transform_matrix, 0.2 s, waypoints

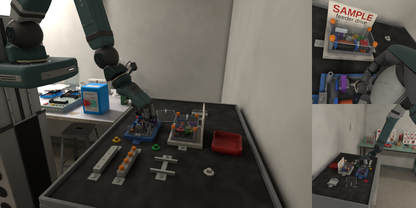R 543 -71 42, 11 27 -96, 82 -56 -7, 0, tips 18 35 106, 19 55 108, 6 43 68. Base. Camera 711 -655 315, -21 92 -33, 97 23 1
matrix: 0.555 0.825 0.107 0.543 0.782 -0.562 0.270 -0.071 0.283 -0.067 -0.957 0.042; gripper: 0.000; thumb: 0.018 0.035 0.106; index: 0.019 0.055 0.108; middle: 0.006 0.043 0.068
base: 0.000 0.000 0.000

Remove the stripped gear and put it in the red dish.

matrix: 0.557 0.824 0.105 0.543 0.782 -0.563 0.269 -0.071 0.281 -0.068 -0.957 0.055; thumb: 0.018 0.036 0.105; index: 0.019 0.055 0.107
